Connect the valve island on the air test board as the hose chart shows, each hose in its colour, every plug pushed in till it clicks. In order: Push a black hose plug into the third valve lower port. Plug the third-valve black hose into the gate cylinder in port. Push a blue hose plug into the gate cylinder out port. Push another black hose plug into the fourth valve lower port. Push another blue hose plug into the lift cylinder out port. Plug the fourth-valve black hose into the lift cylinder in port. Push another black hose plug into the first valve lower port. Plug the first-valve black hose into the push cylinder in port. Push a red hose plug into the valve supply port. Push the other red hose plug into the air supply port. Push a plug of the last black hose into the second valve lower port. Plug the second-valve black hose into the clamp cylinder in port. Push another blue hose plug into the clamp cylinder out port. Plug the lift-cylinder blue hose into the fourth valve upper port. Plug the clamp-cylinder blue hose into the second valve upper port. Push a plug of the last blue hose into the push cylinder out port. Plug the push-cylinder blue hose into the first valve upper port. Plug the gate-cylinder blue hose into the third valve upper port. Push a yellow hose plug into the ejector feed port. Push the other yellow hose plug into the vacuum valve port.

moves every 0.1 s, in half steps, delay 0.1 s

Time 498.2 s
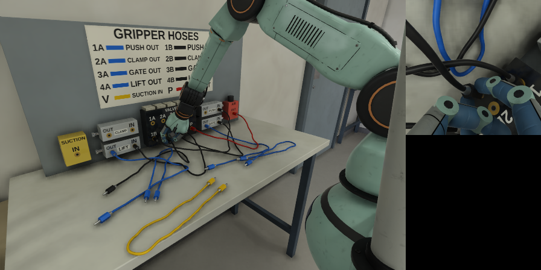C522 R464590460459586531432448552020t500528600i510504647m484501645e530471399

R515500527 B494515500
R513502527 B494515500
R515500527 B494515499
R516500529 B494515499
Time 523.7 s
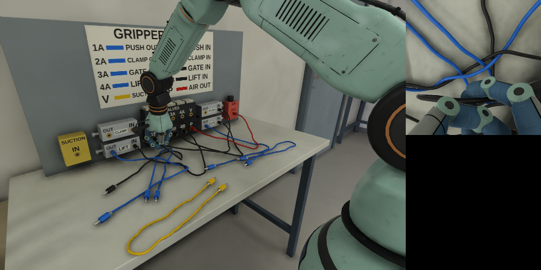C522 R460582428490597523462475589011t500528601i505497637m495497638e515466367

R499492484500466500500
R499494484498466501500
R499498484498466501500
R496500487500466500500
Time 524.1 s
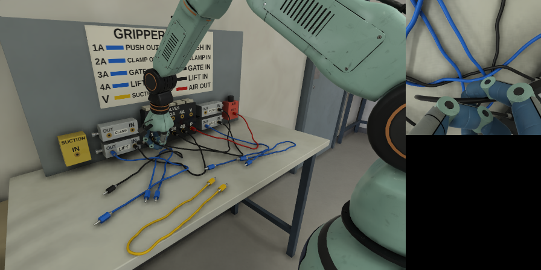C522 R459581424485597519440475576010t500527599i505497637m495497638e517464366

R495502485500464500500t500500501
R494502483500464500500t500501501
R495502485500464500500t500501502
R495502485498464501500t500501502
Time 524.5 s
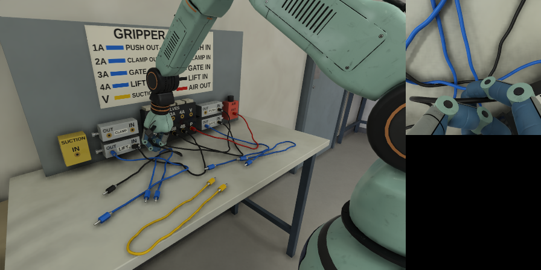C522 R458581420480597515422475557010t500527600i505497637m495497638e517463366

R495502485498464501500t500500501
R494500483500464500500t500499498
R494500483500464500500
R495502485500464500500
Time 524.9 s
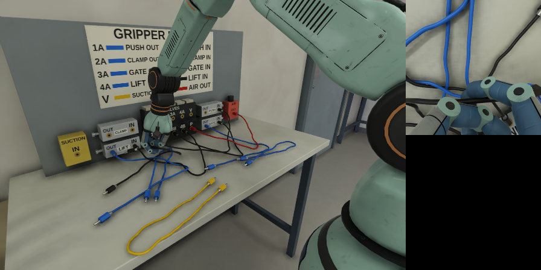C522 R457581417477597509409475533011t500528601i505497637m495497638e518462366

R495502485500466500500
R495502485500466500500
R495502485500464500500
R495502485498466501500t500501501
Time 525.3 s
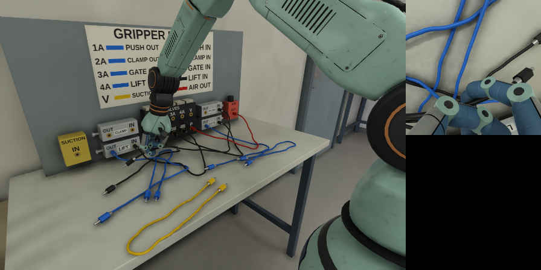C522 R456581413476597503403476508010t500527599i505497637m495497638e517463366

R497500490498480501500t500501502
R499500498500494500500t500501502
hold
Rt500499498
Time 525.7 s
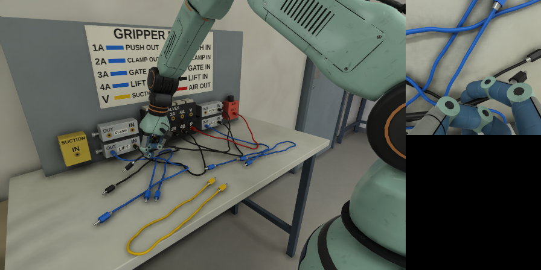C522 R455582411476597498403475492011t500528601i505497637m495497638e517464366

hold
hold
hold
R498506494500484500500
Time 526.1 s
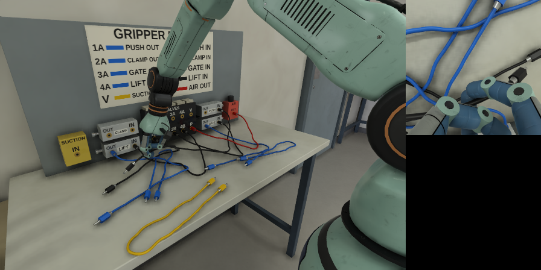C522 R455582411475597499403475493010t500527599i505497637m495497638e517464366

R494514489500468500500t500500501
R492518490500464500500t500501501
R492518490499464498500t500501502
R494518489500464500500t500501502
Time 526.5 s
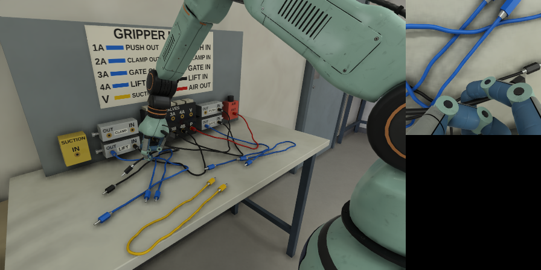C522 R454584409476597494406476475011t500527600i505497637m495497638e516466367

R494518489498464501500t500500501
R494518489498464501500t500499498
R492518490500464500500
R492518488500464500500
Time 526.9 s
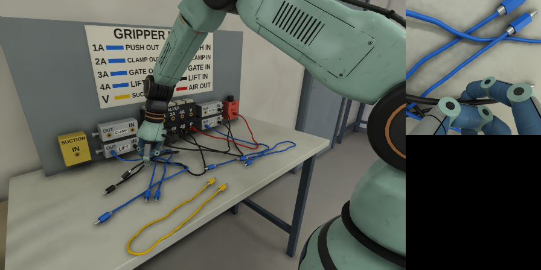C522 R453588407479597487417476450011t500528601i505497637m495497638e513471369

R492516490500464500500
R495520491500468500500
R496520493500472500500
R496520495500474500500t500501501
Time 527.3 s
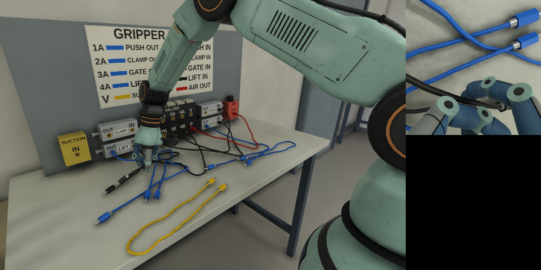C522 R451592404484597482433476430010t500527599i505497637m495497638e510475370

R496520495500474500500t500501502
R498522494500476500500t500501502
R497520497500476500500
R499512498500486500500t500499498
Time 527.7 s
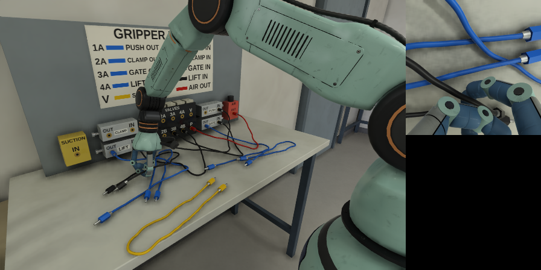C522 R451597403488597479448476418011t500528601i505497637m495497638e508480371

hold
R500500500
R500500500500500500500
hold
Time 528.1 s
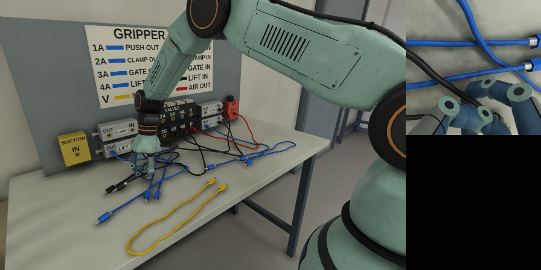C522 R450598403489597479453476415010t500527599i505497637m495497638e507482372

hold
Rt500501501i500506504m499507504
Rt500501502i509512507m491511506
Rt500501502i509511506
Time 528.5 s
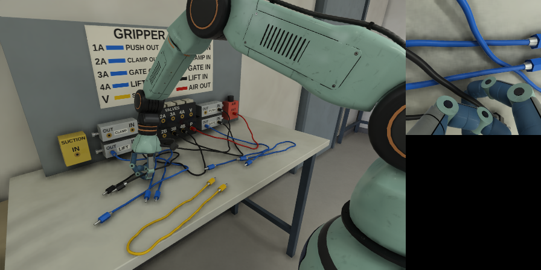C522 R450598403489597478453476415011t500528600i506500640m493500640e507482372

Ri509507503m491508503
Rt500499498i510506502m490507502
Ri510506502m490506502
Ri510506502m490506502
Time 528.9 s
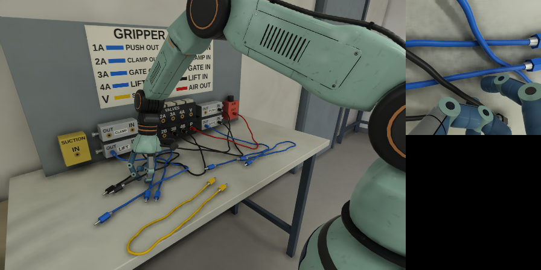C522 R450598403489597479453476415030t500528600i518510645m482510645e507482372

Ri508505502m492505502
hold
Rt500500501
Rt500501501
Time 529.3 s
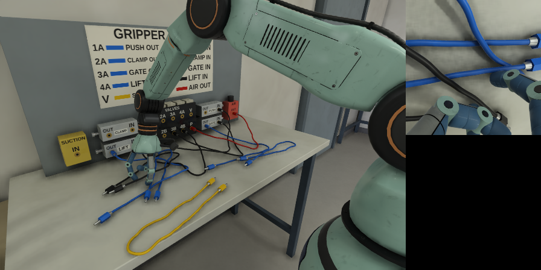C522 R450598403489597479453476415043t500527599i527516647m473515647e507482372

Rt500501502
R500498500t500501502
R500482500
R500464500t500500501
R500452500
R500448500
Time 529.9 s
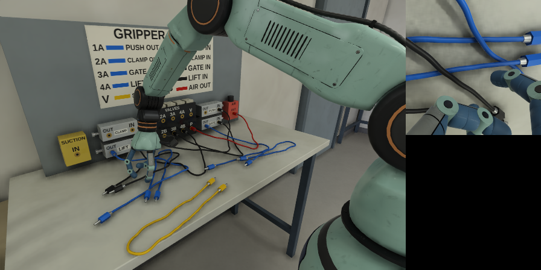C522 R450594403489597479453476415045t500528602i527516647m473516647e508479371

R500452500
R500460500
R500478500
hold
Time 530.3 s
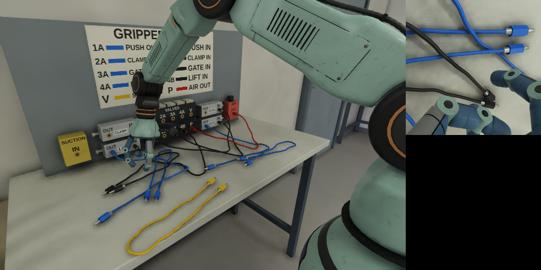C522 R450584403489597479453476415045t500528602i527516647m473516647e510473369

hold
hold
Ri493496500m507496500
hold
hold
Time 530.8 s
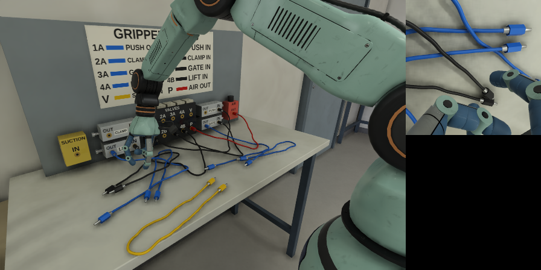C522 R450583403489597478453476415040t500528602i524514647m476514647e510473368

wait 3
Rm501500500
hold
hold
R482494485499506503500
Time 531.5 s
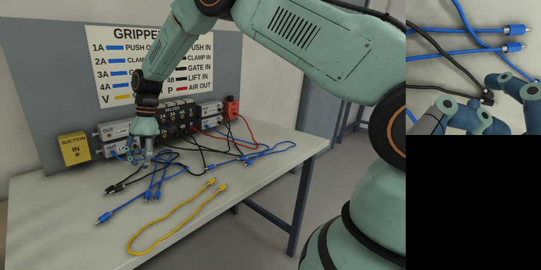C522 R450583403489597478453476415034t500528602i520512647m480512647e510473368

R465488469497518505500
R464490466492542507500
R466496467489560510500
R464500468490548509500
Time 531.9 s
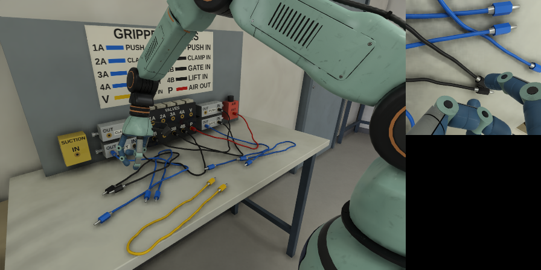C522 R444582398482596478441472424034t500528602i520512647m480512647e510471366

R462500466494526506500
R474500479
R491500492500504500500
hold
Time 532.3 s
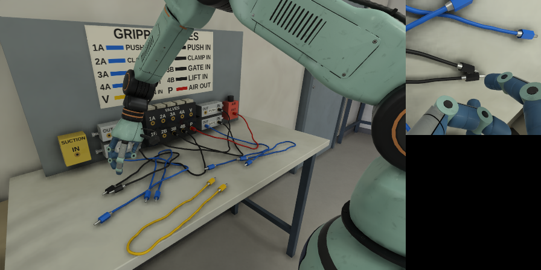C522 R437582392473594479426466442034t500528602i520512647m480512647e509469363

hold
R508526512504500494500
R514554523510500486500
R512564523511502484500
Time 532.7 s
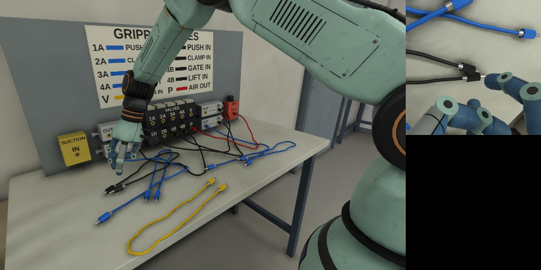C522 R438584392474595481425468443034t500528602i520512647m480512647e508470363

R510560518510502486500
R508550510
R501538504503500497500
R491520499
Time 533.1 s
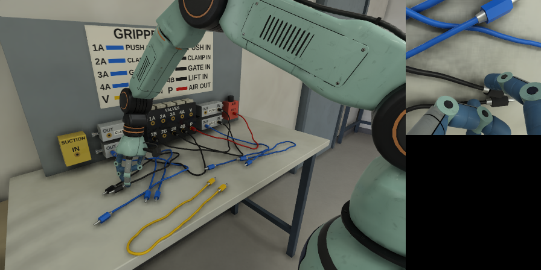C522 R440597396483598487422479441034t500528602i520512647m480512647e504479365

R485506492
R486500488
R488500489m499500500
R489500491m498500500
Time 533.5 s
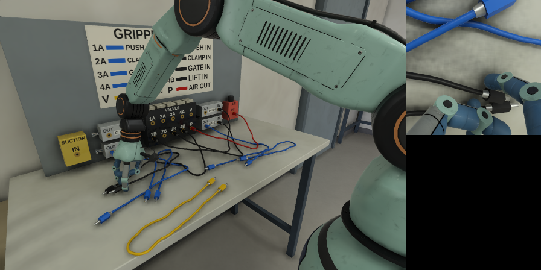C522 R438599395484598487422480441033t500528602i520512647m481511647e502481365

R489500491
R494500494m499500500
Rm501500500
R500500500
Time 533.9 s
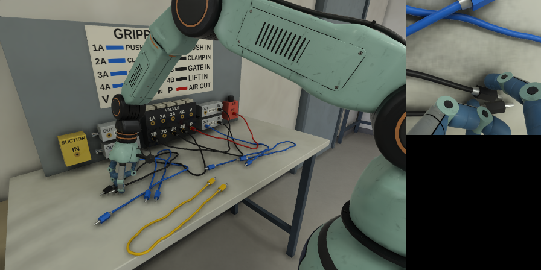C522 R436599394484598488422480441034t500528602i520512647m479511647e501482364

hold
hold
R502500499
R504500499
